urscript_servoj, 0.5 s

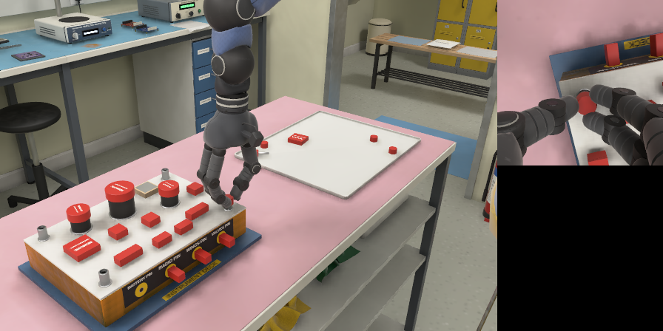R joints 91 26 -114 109 -64 -7 99, 658 -49 109, 0 5 -100, 30 95 5, 7, tips 0 -13 176, 15 19 178, -15 14 177. Torso joints 903. Base. Camera 108 608 616, 54 -70 -46, -79 -61 0
servoj([1.5830, 0.4524, -1.9970, 1.9091, -1.1205, -0.1279, 1.7322])
rq_move(244)
set_thumb([0.000, -0.013, 0.176])
set_index([0.015, 0.019, 0.178])
set_middle([-0.015, 0.014, 0.177])
set_torso([0.903])
set_base([0.000, 0.000, 0.0000])

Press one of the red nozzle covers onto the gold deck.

servoj([1.5844, 0.4517, -1.9999, 1.9130, -1.1191, -0.1297, 1.7347])
rq_move(235)
set_thumb([0.000, -0.016, 0.176])
set_index([0.015, 0.022, 0.179])
set_middle([-0.015, 0.017, 0.178])
set_torso([0.905])
